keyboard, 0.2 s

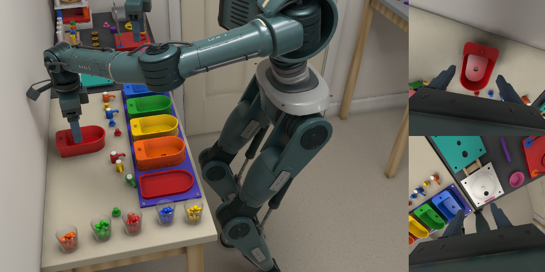R -209 632 1305, 0 100 1, 7 -1 100, 60. L -344 729 944, 0 100 0, -28 0 96, 93. Base. Camera 801, 0 63 78, 100 0 0

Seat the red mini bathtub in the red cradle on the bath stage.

L> f17
